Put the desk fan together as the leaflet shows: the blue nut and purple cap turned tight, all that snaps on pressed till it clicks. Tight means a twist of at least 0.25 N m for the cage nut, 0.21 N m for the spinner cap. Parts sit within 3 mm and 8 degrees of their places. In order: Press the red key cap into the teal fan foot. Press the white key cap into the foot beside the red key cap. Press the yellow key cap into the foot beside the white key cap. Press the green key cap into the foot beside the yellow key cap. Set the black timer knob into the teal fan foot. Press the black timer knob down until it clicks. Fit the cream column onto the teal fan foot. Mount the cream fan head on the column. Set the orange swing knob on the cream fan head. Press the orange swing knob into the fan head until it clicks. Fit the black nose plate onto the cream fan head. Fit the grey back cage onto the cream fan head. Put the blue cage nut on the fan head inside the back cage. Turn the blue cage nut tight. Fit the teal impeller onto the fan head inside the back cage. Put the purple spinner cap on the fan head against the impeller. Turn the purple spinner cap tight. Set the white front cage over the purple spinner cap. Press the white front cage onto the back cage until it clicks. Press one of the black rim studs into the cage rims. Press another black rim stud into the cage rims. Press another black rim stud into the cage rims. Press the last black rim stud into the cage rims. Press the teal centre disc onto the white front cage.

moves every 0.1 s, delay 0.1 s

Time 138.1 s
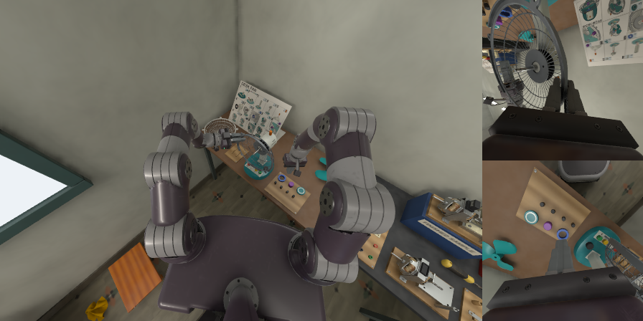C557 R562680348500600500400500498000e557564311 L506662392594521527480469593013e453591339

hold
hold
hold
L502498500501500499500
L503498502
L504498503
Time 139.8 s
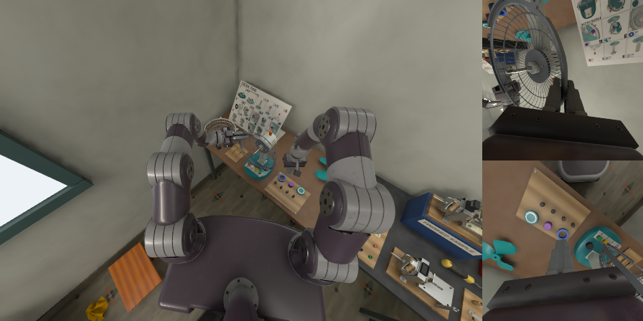C557 R562680348500600500400500498000e557564311 L509662395594521527480468593013e455592340

hold
hold
R503509504500501501540
R505521509499502502540
R506535514498502503540
R506543518499501503520
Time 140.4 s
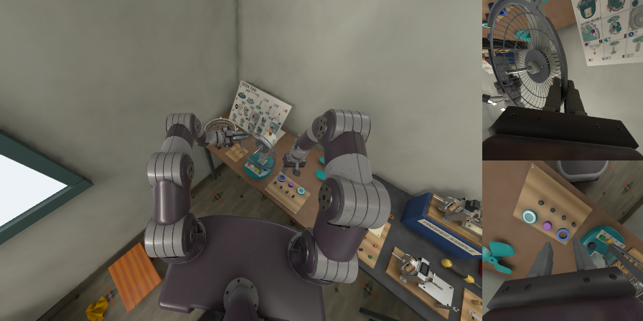C557 R563686351498600499400498500052e559568314 L509662395594521527480468593013e455592341

R504547519
R502547517502500500500
R499542512503499497500
R497534508503498496500
R497524504
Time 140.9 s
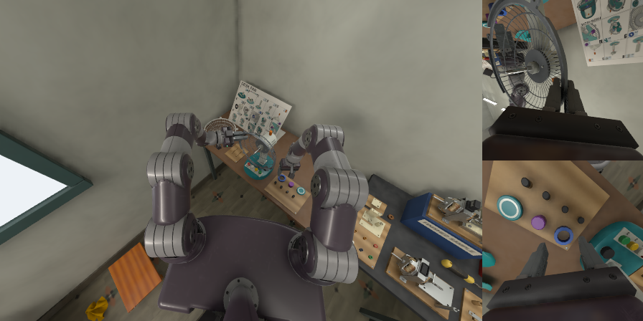C557 R564709360498600499400498500060e561590324 L509662395594521527481468593013e454592340

R499515501501499499500
R500507500
R500502499
hold
hold
